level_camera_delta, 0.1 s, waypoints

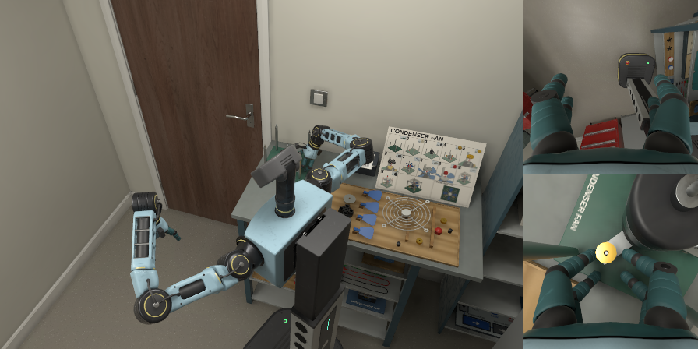R 151 1419 1561, -41 91 -5, -11 0 99, 31, tips 18 -25 132, 19 23 131, -19 22 131, -19 -22 131. L -387 1142 866, 0 100 0, 64 0 77, 112, tips 19 66 131, 19 -66 131, -19 -66 131, -19 66 131. Base. Camera 1457, -2 69 73, 100 4 0

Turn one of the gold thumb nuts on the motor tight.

R510500495500501499497t500503499i500500500m500500500r500500500 L498501501500500500500r500500500 B500500500
